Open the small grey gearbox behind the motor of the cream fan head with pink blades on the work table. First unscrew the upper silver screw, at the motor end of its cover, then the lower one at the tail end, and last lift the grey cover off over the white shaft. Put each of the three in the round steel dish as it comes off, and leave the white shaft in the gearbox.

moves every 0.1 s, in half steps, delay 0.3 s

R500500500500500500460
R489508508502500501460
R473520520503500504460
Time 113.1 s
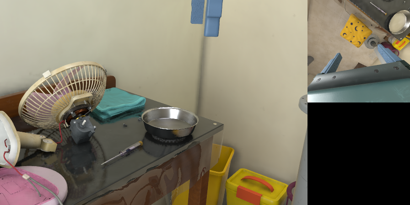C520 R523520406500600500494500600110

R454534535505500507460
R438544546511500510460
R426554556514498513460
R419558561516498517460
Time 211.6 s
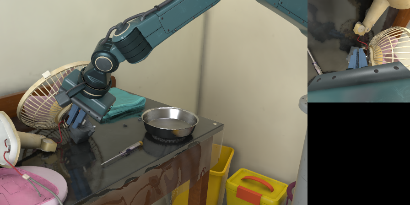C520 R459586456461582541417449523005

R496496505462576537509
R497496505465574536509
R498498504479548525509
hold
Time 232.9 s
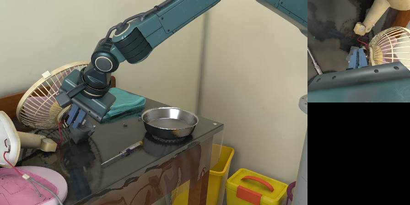C520 R459586455461582542416449521005

R496498503470562530500
R496496503463578540509
R496496505463580540509
R498498504474556527509
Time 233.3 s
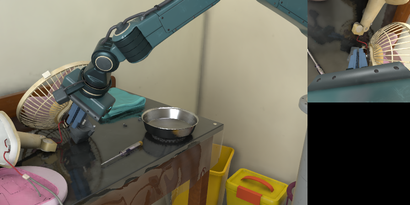C520 R459585456461582541429444544006

R499500502488526512509
hold
hold
hold
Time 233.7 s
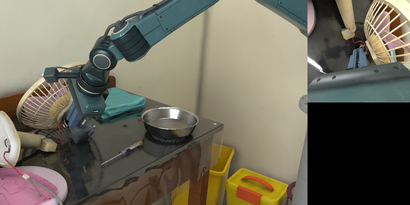C520 R458585456461582541465445576006

hold
R499500502500500500490
R500500500504494497500
R503502499517466484500
R504504497531436468500
R504504497538420458500
R504504495541418457500
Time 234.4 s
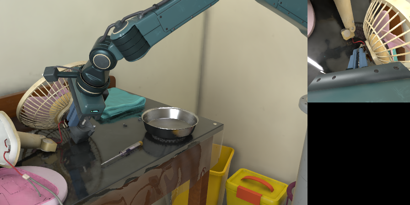C520 R458585456461582541455443569005

R502502496527442471500
hold
hold
R500500500
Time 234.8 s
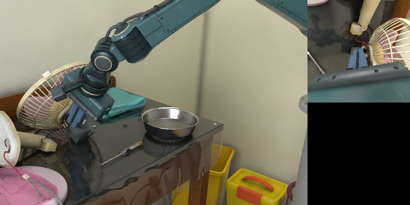C520 R459586456461582542418448524005

R500500500500500500509
hold
R498500499499502502500
R497500501487526514500
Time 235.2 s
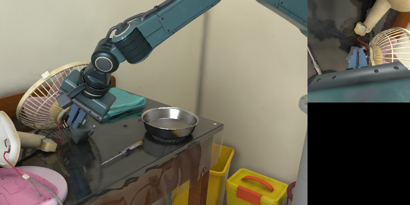C520 R459586455461582542416450519005

R496498503470560530509
R496496505461578539509
R497496505462582542509
R498498504471564533509
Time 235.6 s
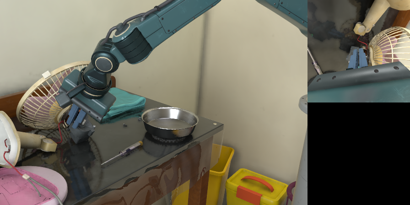C520 R459586455461582541422446532006

R499498502485534517500
R499500502
hold
hold
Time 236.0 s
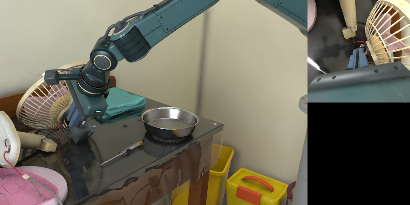C520 R458585456461582542464445575006

R500500500500500500490
R500500500502494496500
R501502498515466483500
R504502497531434468500
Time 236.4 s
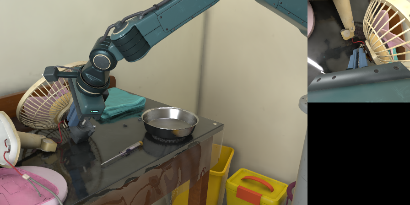C520 R458585456461582542466445576006

R504504497540418459500
R504504497537422460500
R502502496523450476500
hold
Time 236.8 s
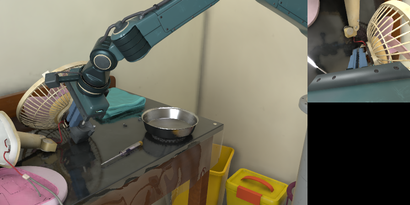C520 R459585456460582541436443552005

R499500497503496499500
hold
R500500500
R500500500
